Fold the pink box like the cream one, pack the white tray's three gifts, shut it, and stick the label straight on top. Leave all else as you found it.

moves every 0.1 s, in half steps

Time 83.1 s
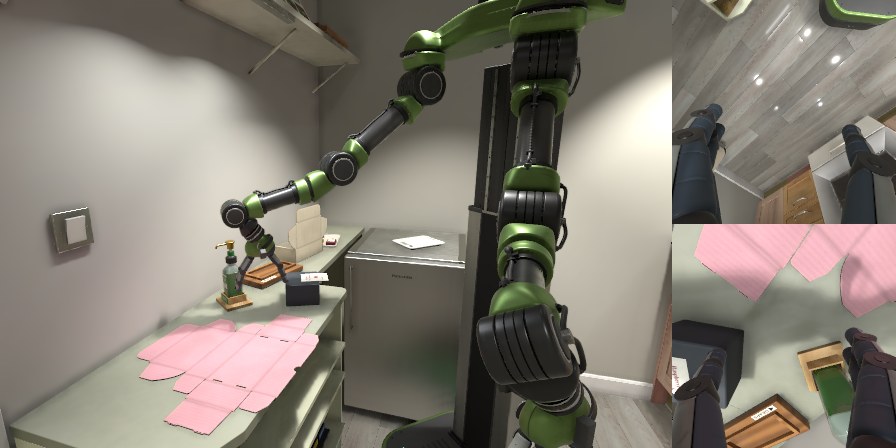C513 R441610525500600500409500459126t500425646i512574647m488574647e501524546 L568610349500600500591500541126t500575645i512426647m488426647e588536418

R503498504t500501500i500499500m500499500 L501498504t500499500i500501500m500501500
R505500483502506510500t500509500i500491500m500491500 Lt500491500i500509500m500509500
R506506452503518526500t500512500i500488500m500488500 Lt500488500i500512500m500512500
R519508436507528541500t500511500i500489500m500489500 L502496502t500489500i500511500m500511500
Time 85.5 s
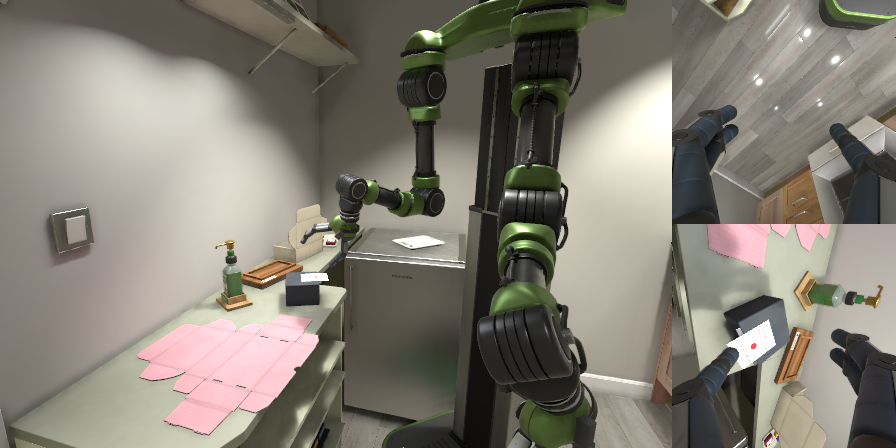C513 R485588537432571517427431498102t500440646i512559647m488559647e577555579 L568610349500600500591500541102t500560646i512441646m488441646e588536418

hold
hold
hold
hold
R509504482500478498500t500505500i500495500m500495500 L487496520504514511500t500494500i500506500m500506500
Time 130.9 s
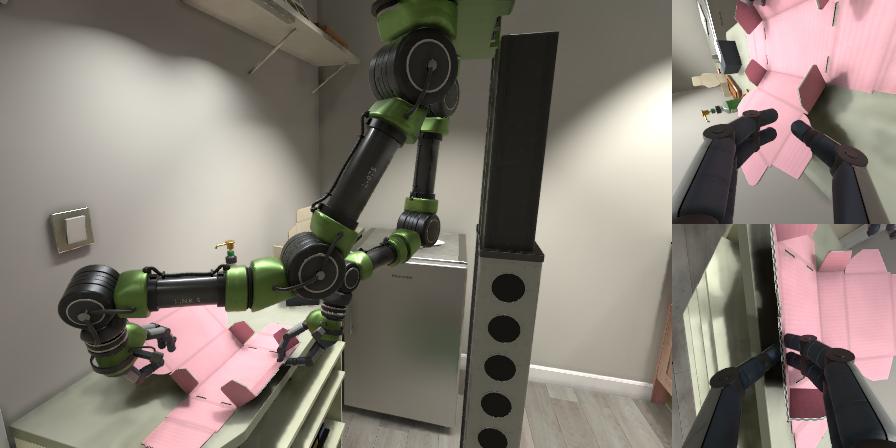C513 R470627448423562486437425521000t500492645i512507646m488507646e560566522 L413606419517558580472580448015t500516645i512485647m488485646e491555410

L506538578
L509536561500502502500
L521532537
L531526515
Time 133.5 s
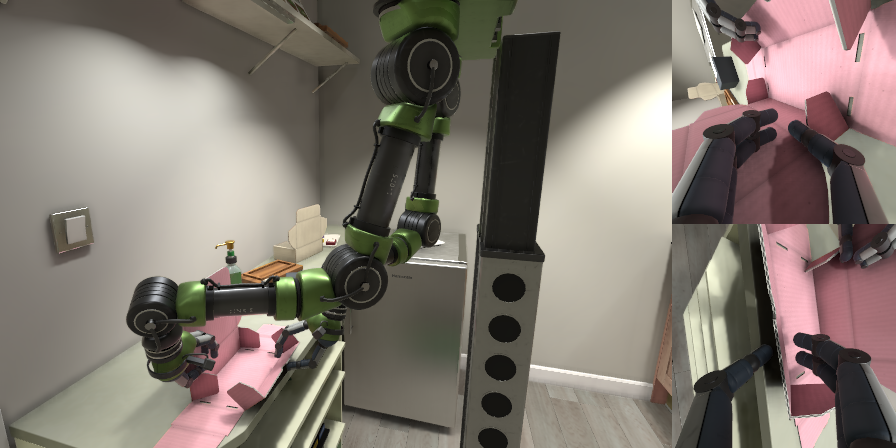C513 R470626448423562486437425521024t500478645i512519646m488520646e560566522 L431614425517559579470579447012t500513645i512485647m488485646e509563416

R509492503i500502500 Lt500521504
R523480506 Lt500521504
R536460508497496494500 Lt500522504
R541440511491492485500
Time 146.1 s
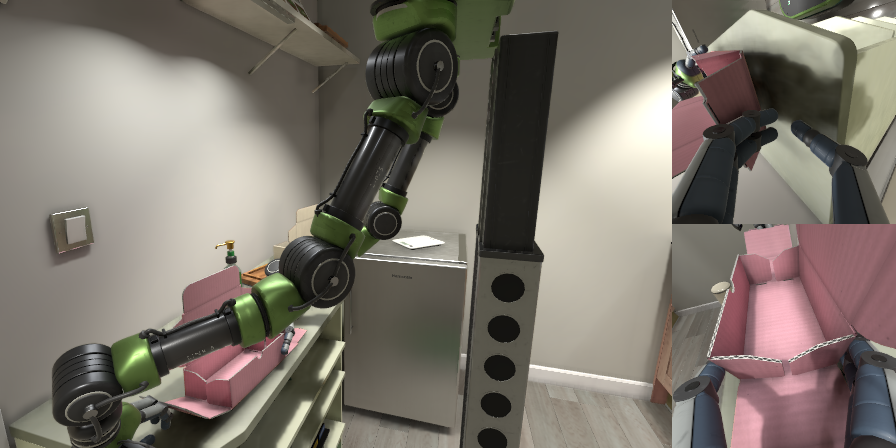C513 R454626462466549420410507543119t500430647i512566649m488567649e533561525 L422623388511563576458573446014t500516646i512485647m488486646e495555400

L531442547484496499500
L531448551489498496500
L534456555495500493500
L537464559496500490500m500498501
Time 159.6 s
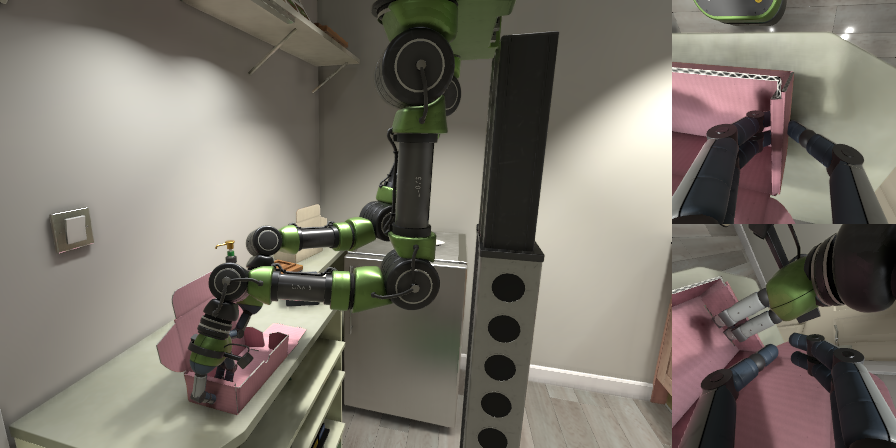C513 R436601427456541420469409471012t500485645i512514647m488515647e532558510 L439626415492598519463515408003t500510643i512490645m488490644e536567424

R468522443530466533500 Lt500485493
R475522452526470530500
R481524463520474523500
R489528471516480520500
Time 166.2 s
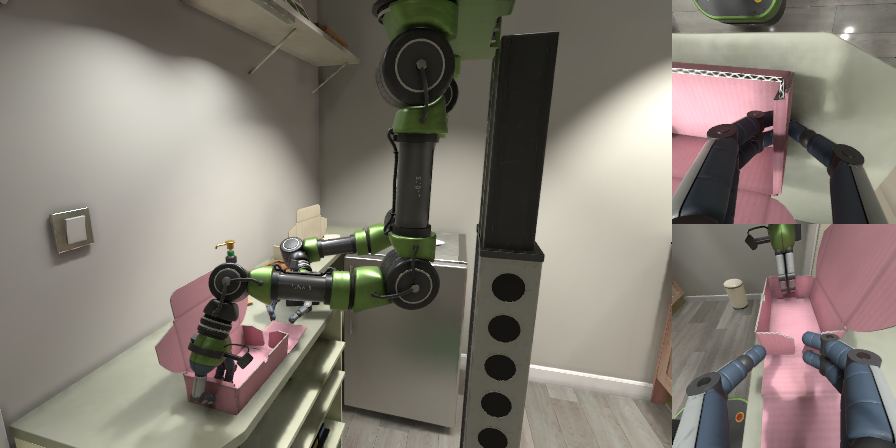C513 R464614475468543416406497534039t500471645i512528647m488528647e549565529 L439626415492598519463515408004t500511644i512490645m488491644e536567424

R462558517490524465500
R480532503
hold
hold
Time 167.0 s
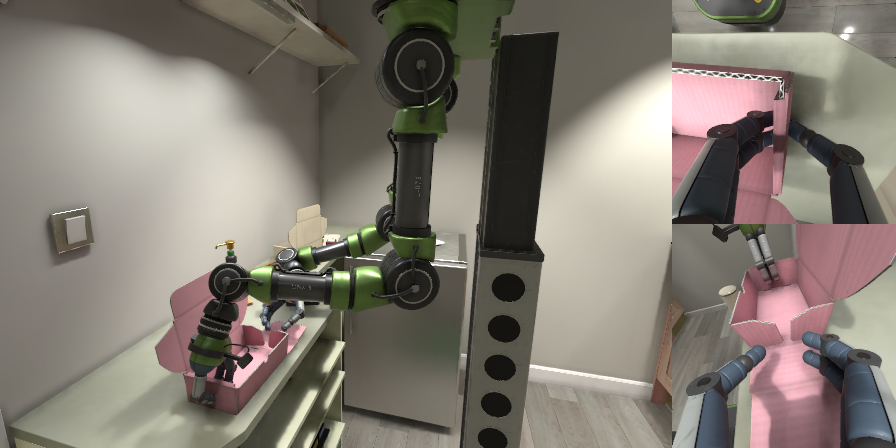C513 R460620477467545417409508541040t500471645i512528647m488528647e542564530 L439626415492598519463515408004t500511644i512490645m488491644e536567424

Rt500482502i500518502m500518502
Rt500457499i500539499m500539499
Rt500439487i500557490m500557490
Rt500445479i500553483m500553483
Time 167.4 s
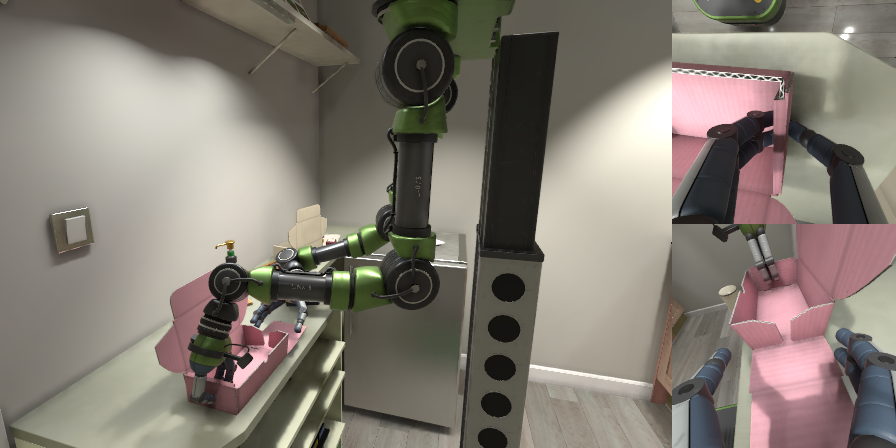C513 R460620476467545417409508541126t500421642i512574645m488574644e542564530 L439626415492598519463515408004t500511644i512490645m488491644e536567424

Ri500538481m500538481
Rt500485489
hold
hold
R493508483500498500500t500506503i500494503m500494503
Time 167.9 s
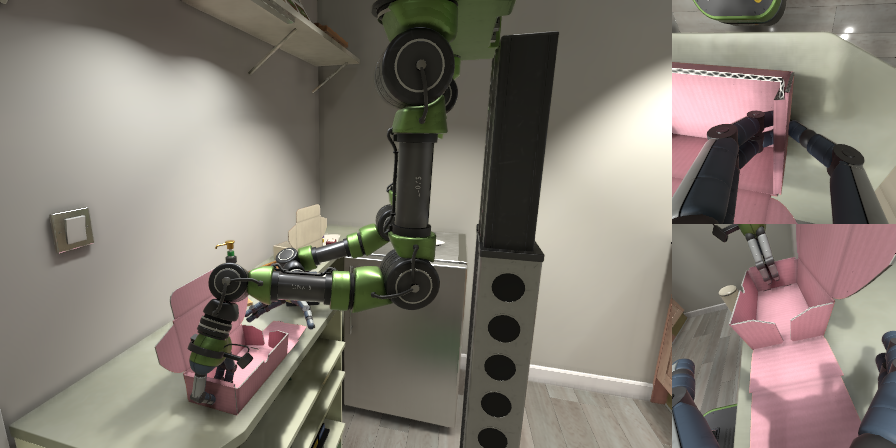C513 R460620476467545417409508541126t500400629i512600630m488599631e542564530 L439626415492598519463515408004t500511644i512490645m488491644e536567424

R486516464500494500500
R479522449500492500500t500502501i500498501m500498501
R478522445500492500500t500504503i500496503m500496503
R478522445500492500500t500499499i500499500m500499500
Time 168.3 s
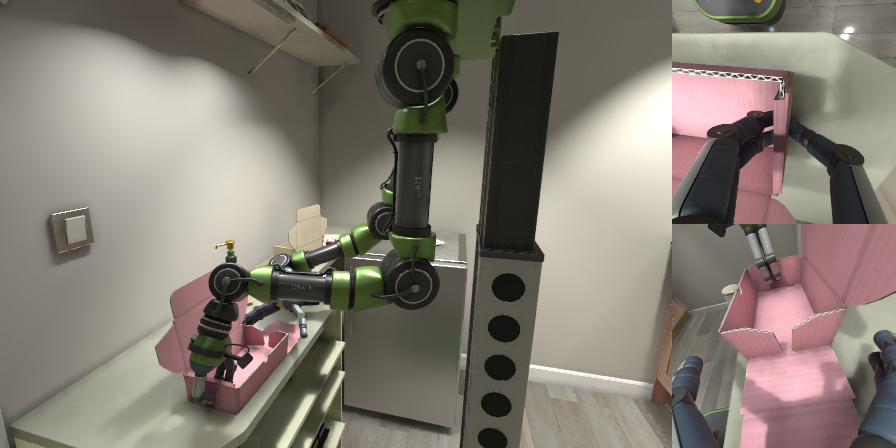C513 R457624469470545416408508537126t500406633i512594634m488594634e534561528 L439626415492598519463515408004t500511644i512490645m488491644e536567424

R479522449500492502500m500499500
R486514464t500498499
hold
Rt500499500
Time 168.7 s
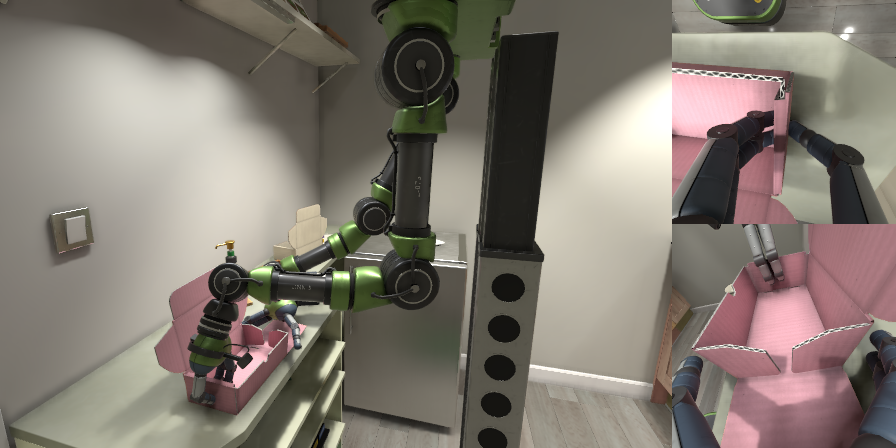C513 R454626463473545415406508534126t500406633i512591635m488592634e526557525 L439626415492598519463515408004t500511644i512490645m488491644e536567424

hold
hold
R502500500
Rm500501500
Rt500503502i500499502m500498502
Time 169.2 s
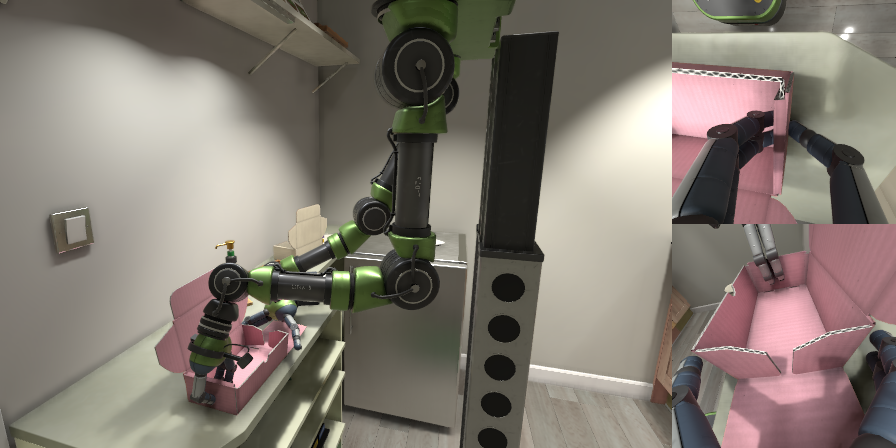C513 R454627462473545415406508534126t500406633i512591635m488592634e525557525 L439626415492598519463515408004t500511644i512490645m488491644e536567424

Rt500509506i500493506m500492506
Rt500515510i500486510m500485510
Rt500516510i500484510m500484510
Ri500488507
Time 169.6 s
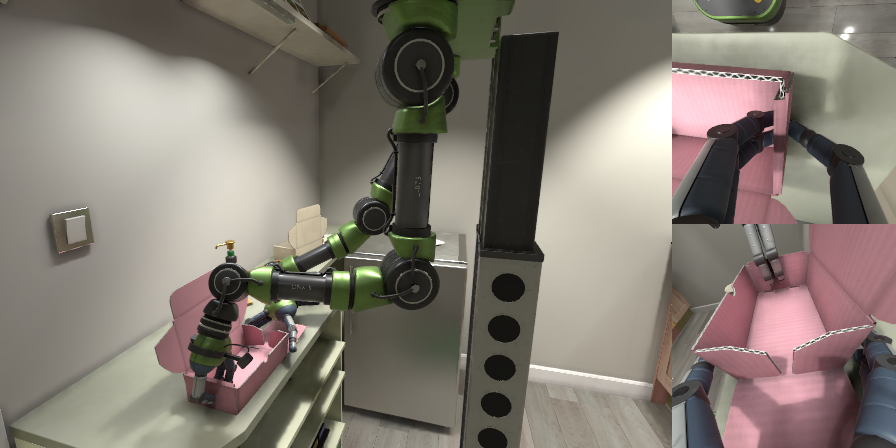C513 R454627462473545415406508534126t500419642i512581643m488580643e525557525 L439626415492598519463515408004t500511644i512490645m488491644e536567424

hold
Rt500505503i500495503
Rt500505503i500494503
Ri500494502m500495500
R502498500500500500500t500504502i500495502m500487500
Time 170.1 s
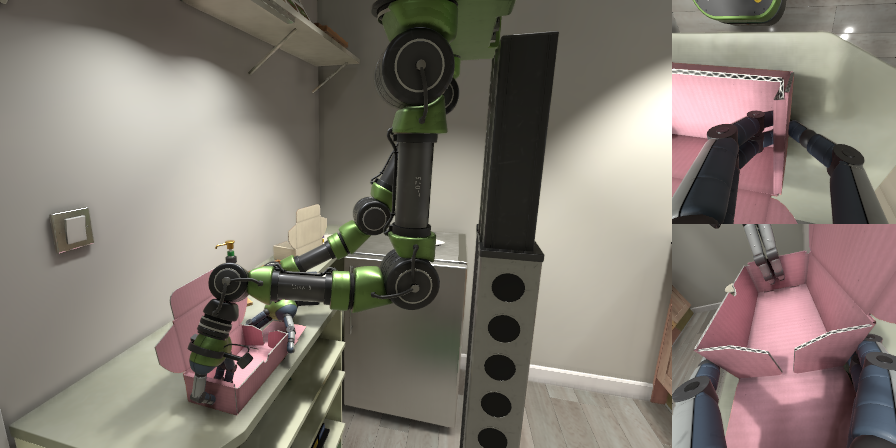C513 R454627463473545415406508534126t500421644i512578645m488573646e525557525 L439626415492598519463515408004t500511644i512490645m488491644e536567424

Rm500493501
Rt500515506i500489505m500496503
Rt500527508i500480506m500488505
Rt500535508i500473507m500478506
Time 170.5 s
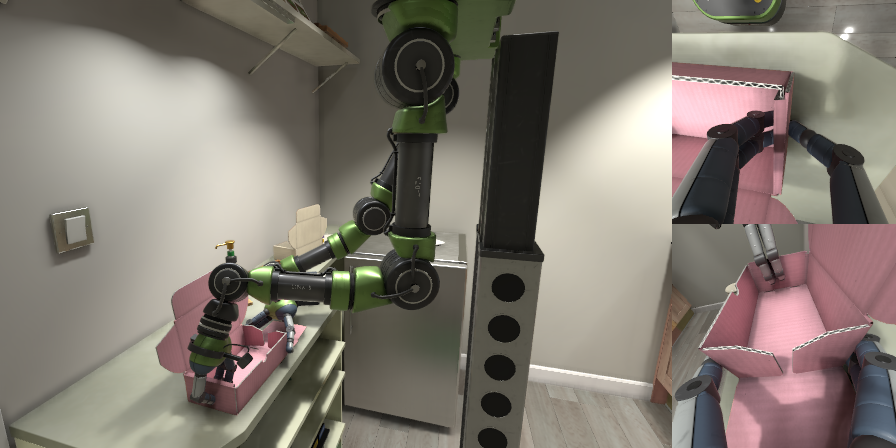C513 R454626463473545415406508534126t500427647i512574647m488570647e525557525 L439626415492598519463515408004t500511644i512490645m488491644e536567424

Rt500529506i500476506m500477505
Rt500525504i500482504m500474505
Rm500473505
Ri500482504
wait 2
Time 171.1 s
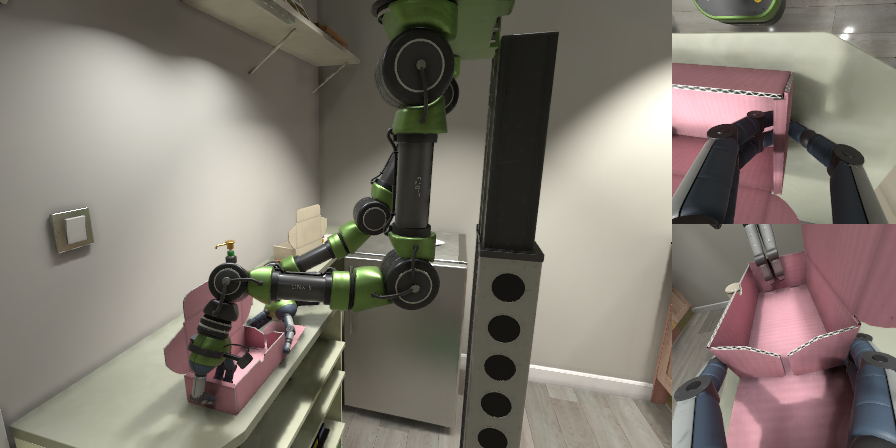C513 R454626463473545415406508534119t500432647i512568648m488569648e526557525 L439626415492598519464515408004t500511644i512490645m488491644e536567424

L505504503494498501500
L505506505489496504500
L505508505483496505500
L505510505483496505500
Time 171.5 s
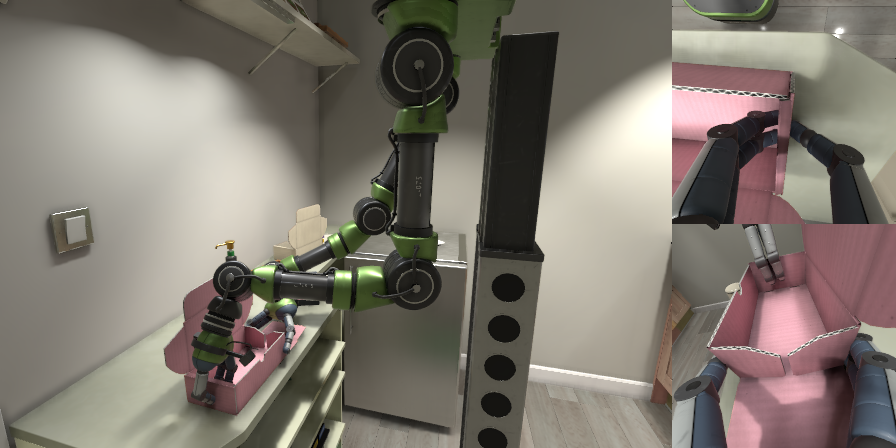C513 R454626463473545415406508534119t500432647i512568648m488569648e526557525 L439626415489599512465507407003t500511644i512491644m488491643e537567424

L505512507483494505500
Ri500483504m500472505 L505514507483494505500
R500500498 L505516507481494505500
L505516505483496505500
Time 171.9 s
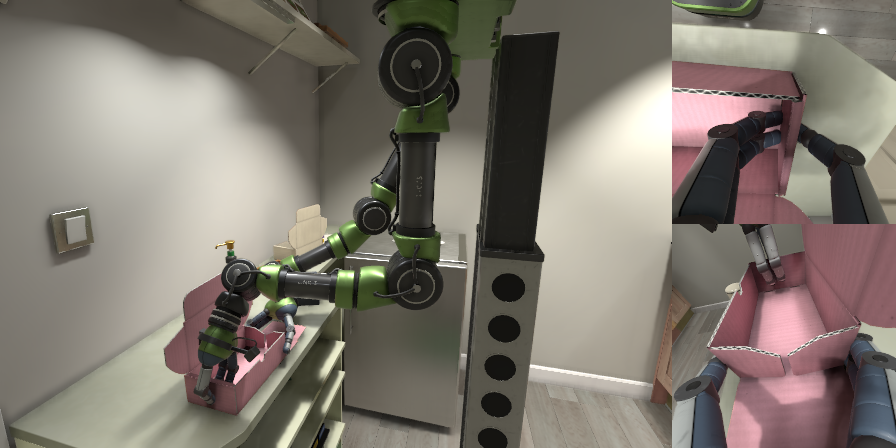C513 R454626463473545415406508534119t500432647i512568648m488569648e525557525 L439626415485599500468495405003t500513644i512493643m488493642e538567424

L505516505489498504500
Lt500477487i500512494m500512496
hold
hold
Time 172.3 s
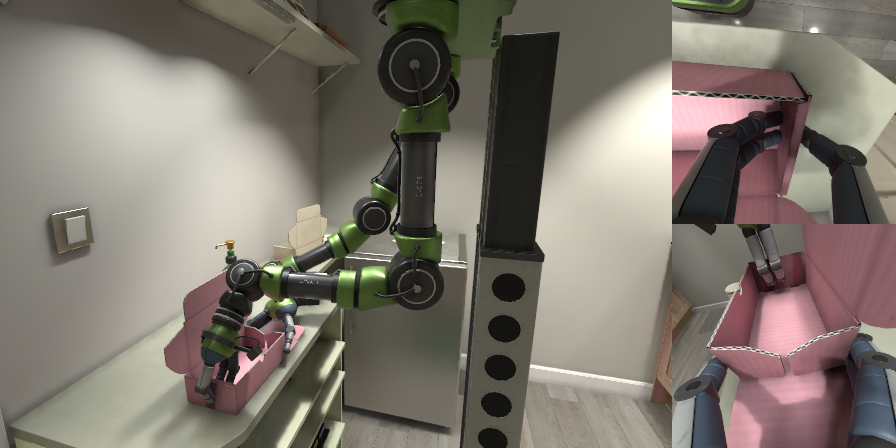C513 R454627463473545415406508534119t500432647i512568648m488569648e525557525 L439626415483599496469491405003t500513643i512493643m488493642e539567423

hold
L505516503
Rm500471505 L505518505
L505520505
L505522507
L507524507
L507526507
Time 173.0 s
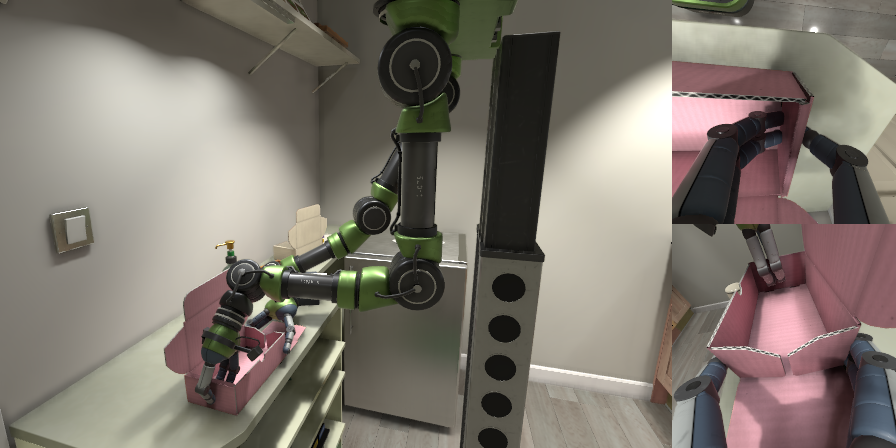C513 R454626463473545415406508534119t500432647i512568648m488569648e525557525 L439627416483598496469491405003t500514643i512493642m488494642e539567423

L507526507
hold
Rt500523505i500484504m500470505
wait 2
L505520503t500481492i500507498m500507498
L504516501t500486495i500503500m500503500
L504510499t500489497i500501501m500501501
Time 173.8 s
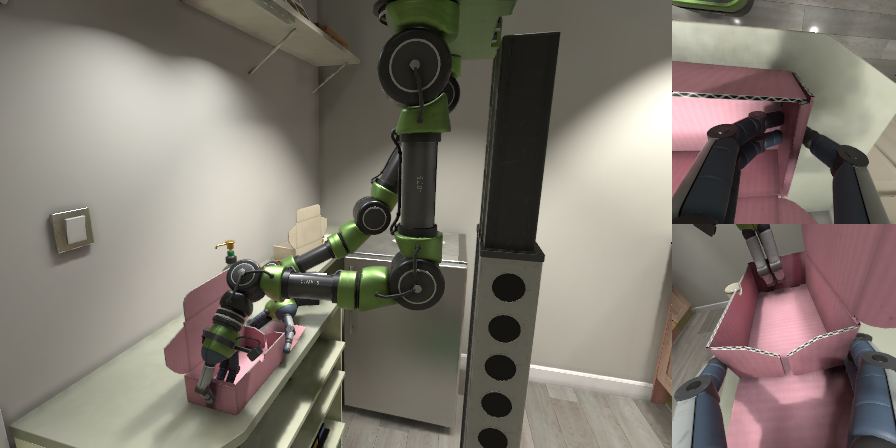C513 R454627463473545415406508534119t500432647i512568648m488569648e525557525 L439627416483598496469491405004t500514643i512493643m488493642e539567423

L504508497t500492498i500500502m500499502
L504506497t500493499i500499502m500499502
Lt500495499m500499501
Lt500497500
R502498498
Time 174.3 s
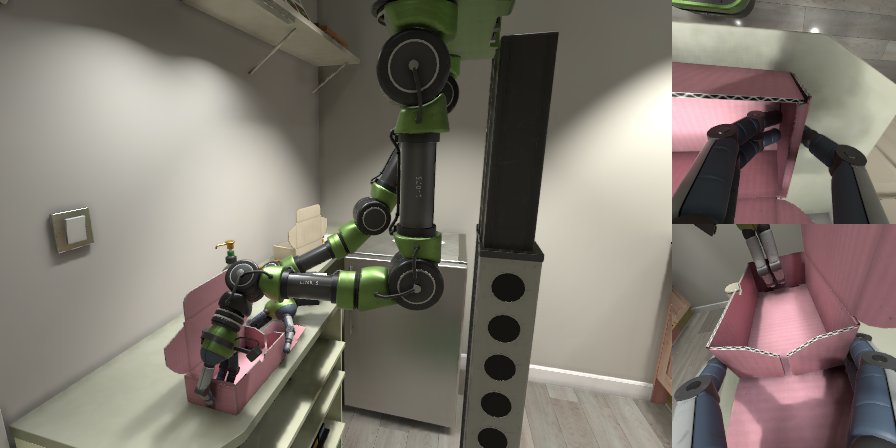C513 R454627463473545415406508534119t500431647i512567648m488568648e525557525 L439627415484599496469491405007t500514644i512490645m488490645e539567424

Rt500524504i500486503m500470504 Lt500498500i500500499
Lm500499500
L502504500506500497500i500499500
L502502498519502493500t500497499i500501500m500501500
L501500496530504489500m500500501
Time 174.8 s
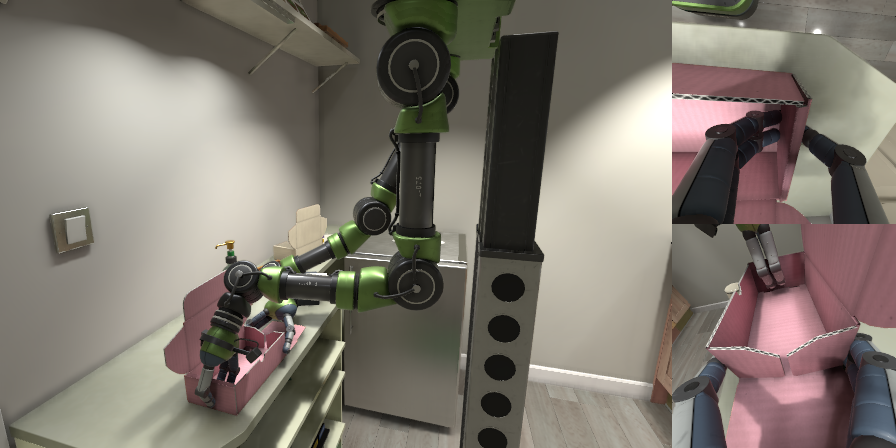C513 R454626463473545415406507534119t500432647i512567648m488568648e526557525 L439627415486599500468495405008t500514645i512489645m488489645e539567424

Rm500469505 L501498496538506487500
L499498496540506487500
L499500496540508487500
L499500496540508487500
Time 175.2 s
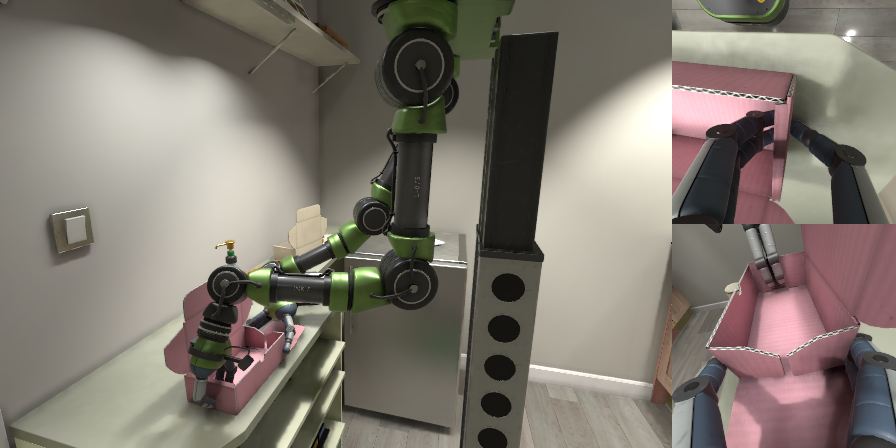C513 R454626463473545415406507534119t500432647i512567648m488568648e526557525 L439627415493598520466516407008t500514645i512489645m488489646e535567424

L499500496540508487500t500498500
L500500498533506490500
hold
L502500502510500498500i500503499
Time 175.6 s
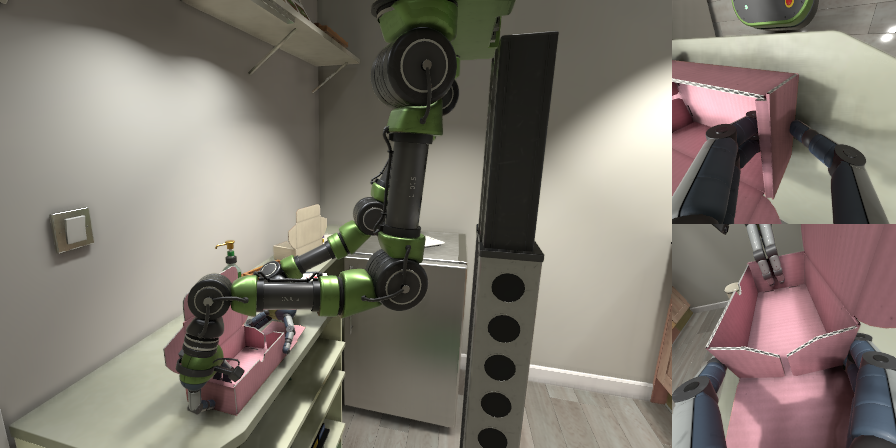C513 R454626463473545415406507534119t500432647i512567648m488568648e526557525 L439627414501591541464539415008t500514645i512489645m488489646e530567423

hold
Ri500487503m500468504 Li500502499
hold
Lt500495498i500505498m500502499
Lt500487494i500511495m500509496
Lt500479489i500518491m500515492
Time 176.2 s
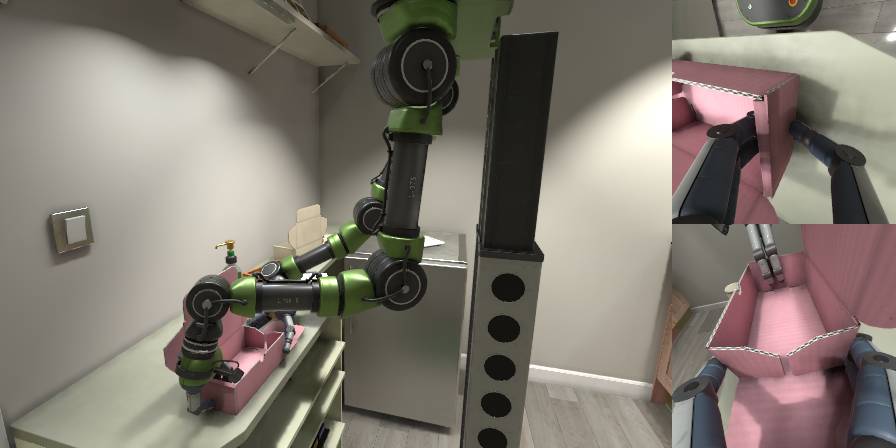C513 R454626463473545415406508534118t500432647i512567648m488568648e526557525 L439627414501590543465541416005t500513644i512490645m488490645e529567423

Lt500477488i500519490m500517492
L503500504498500500500i500519490
L503502504492500501500m500516493
L503506506485498505500i500520490m500515493
Rt500523505i500488503m500467505 L503508506481498505500
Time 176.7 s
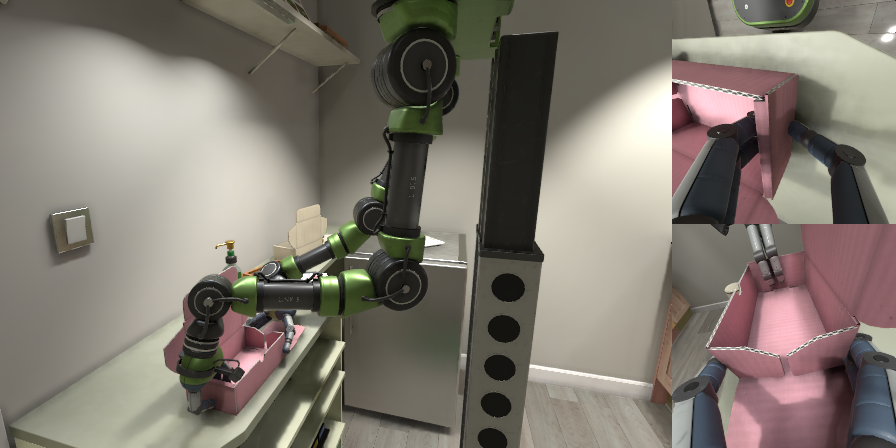C513 R454626463473545415406507534118t500432647i512567648m488568648e526557525 L439628414500592540465537414004t500512643i512491645m488491645e530567423

L505512507479498508500
L505514507477498508500
L505518507477496508500
L505522505477496506500
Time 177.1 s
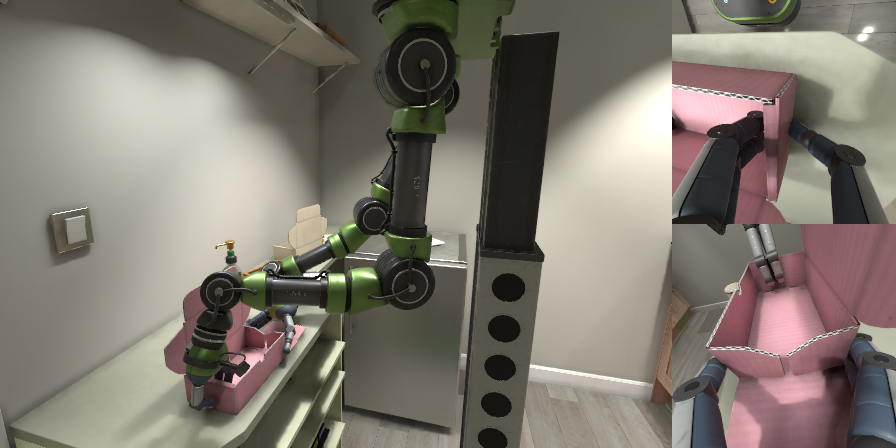C513 R454626463472545415406507534119t500432647i512567648m488568648e525557525 L439628415495596527464524410004t500512643i512491644m488491644e534567424

L505524505479496506500t500478488i500515493m500515493
L505524505485498505500
hold
hold
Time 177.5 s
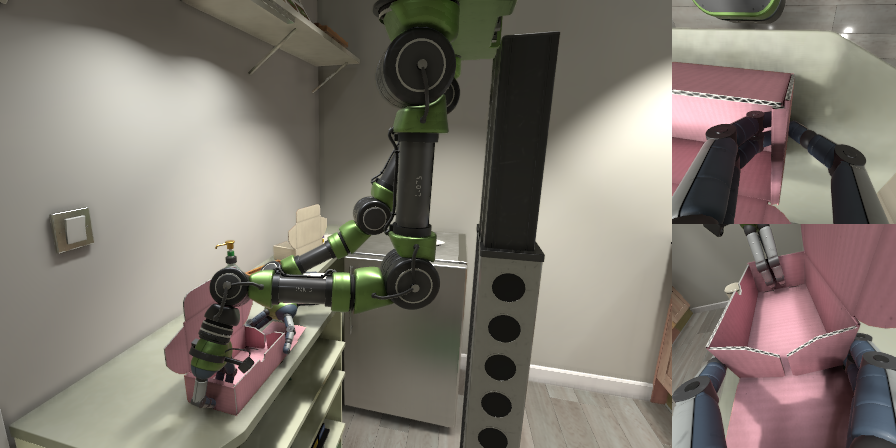C513 R454626463472545415406507534119t500432647i512567648m488568648e525557525 L439628415491598518465514407003t500511642i512491643m488491644e536567424

Rm500466504
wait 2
Rt500511503i500494502m500483504
Rt500501500i500500501m500500501
Rt500499500i500501500m500502500
Rt500498500i500501500
Rt500499501
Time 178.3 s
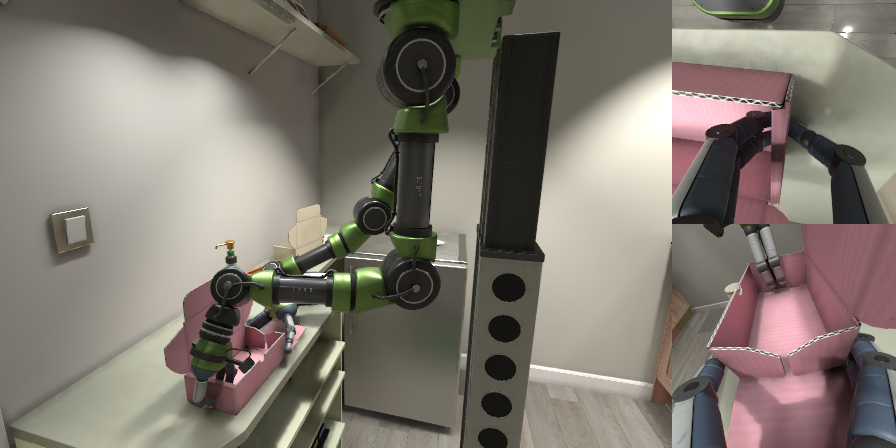C513 R454626463473545415406508534125t500428646i512571647m488572647e525557525 L439628415490598518465514407003t500510642i512491644m488491644e536567424

Ri500499501
hold
Rm500498501
Rt500502501i500497501
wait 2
Rt500497499i500503499m500503499
Rt500496498i500504498
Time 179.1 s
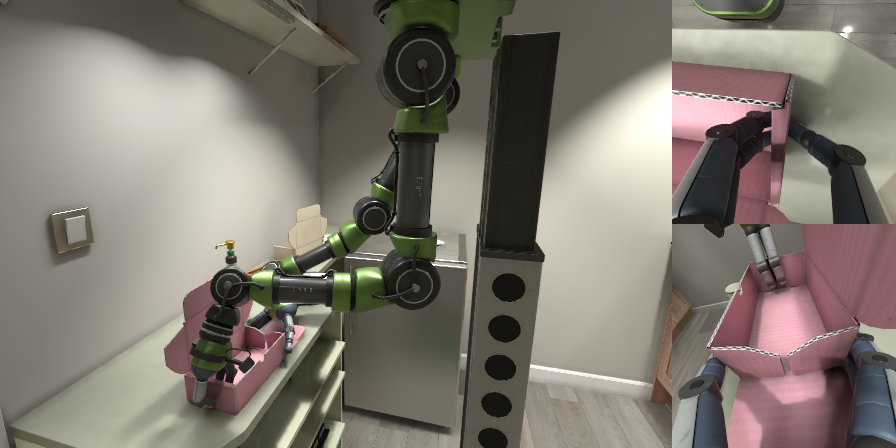C513 R454626463473545415406508534126t500427647i512572648m488572648e525557525 L439628415490598518465514407003t500510642i512491644m488491644e536567424

Ri500504498m500503498
Ri500502499m500501499 L505520503
Rt500501500i500500501
Rt500501500
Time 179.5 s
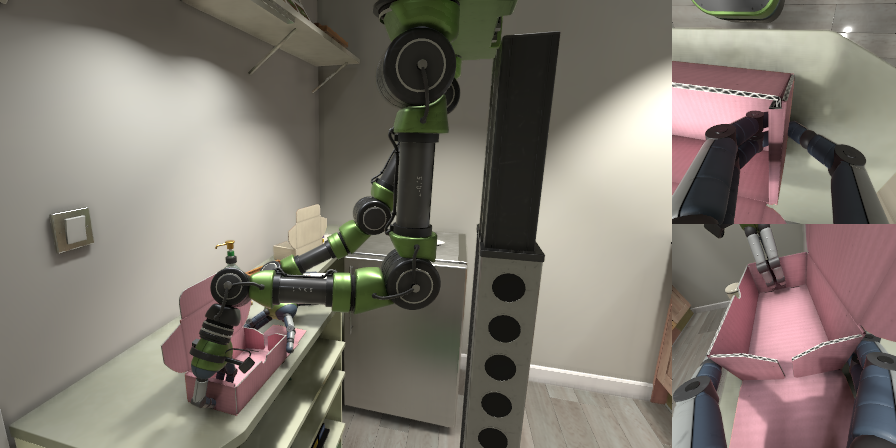C513 R454626462473545415406508534126t500424645i512576646m488574646e525557525 L439629415490598518465514407003t500510642i512490644m488490644e536567424

Ri500497501
Rt500501501
Ri500495501
Rt500502501 L505520503496500499500
Ri500496502 L505522505488498502500
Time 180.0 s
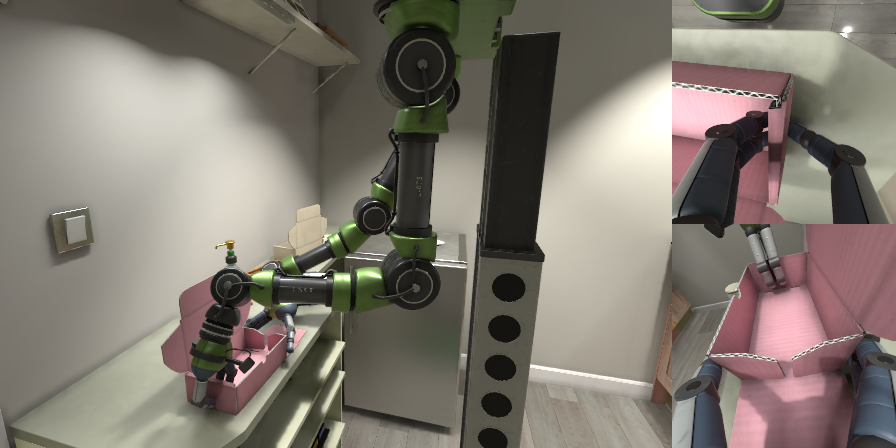C513 R454626463473545415406508534126t500424645i512575646m488574646e525557525 L439629415490598517465513407003t500510642i512490644m488490644e536567424

Ri500498501m500491500 L505524505482496503500
Rt500507503i500493503m500494502 L505526507479496506500
Rt500519506i500483505m500488504 L505526505483498505500
Rt500531507i500474506m500480506 L505526505488498502500
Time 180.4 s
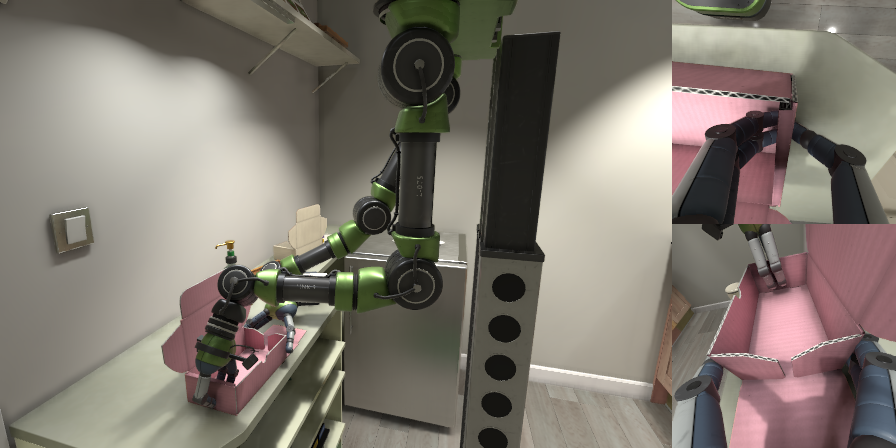C513 R454626463473545415406508534126t500427647i512572647m488571647e525557525 L439629415487599507467502406003t500510642i512490643m488490644e538567424

Rt500532506i500473506m500475506
Rt500529504i500477504m500474505 L505526503498500498500
Rm500473505
hold
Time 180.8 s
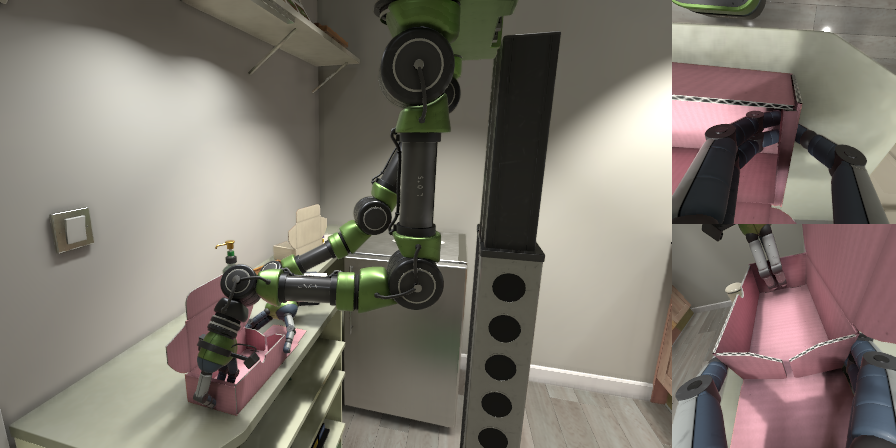C513 R454626463473545415406508534119t500433648i512568648m488570648e525557525 L439629415486599505467500406003t500511642i512491643m488491644e538567424

hold
Rt500520504i500483504m500480504
Rt500507502i500494502m500493502
Rt500499500i500501500m500501500
Rt500498500i500502500m500502500
hold
Rt500501501
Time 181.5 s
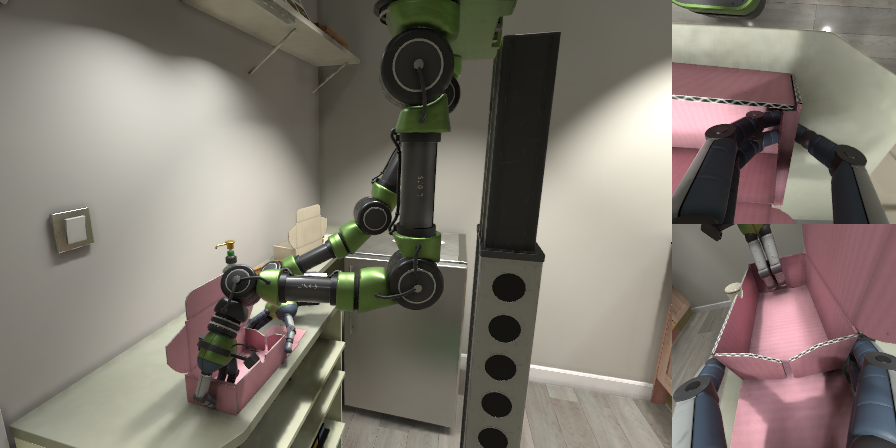C513 R454626463473545415406508534126t500428646i512572647m488572647e525557525 L439629415486599505467500406003t500511642i512491643m488491644e538567424

R500500502m500499501
R508492521500502500500
R516482544500506500500t500503502i500498502m500498501
R523476563500510500500
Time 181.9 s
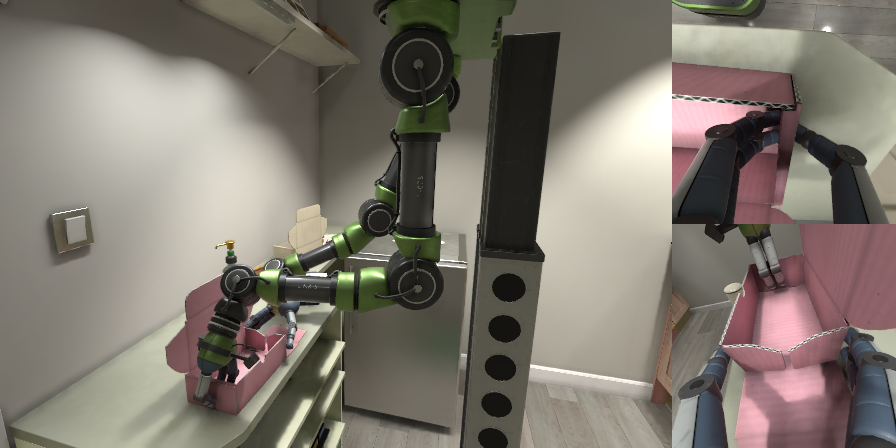C513 R456624467471545416407507536123t500430648i512571648m488571648e529559526 L439629415486599505467500406003t500511642i512491643m488491644e538567424

R526474568500510500500t500500498i500498499m500498499
R528478564505506505500t500506497i500491498m500491498
R526482556512500510500 L505524503t500484493i500512496m500512496
R525486550517494515500t500508499i500491499m500491499 L504518501504500497500t500494498i500504499m500504499
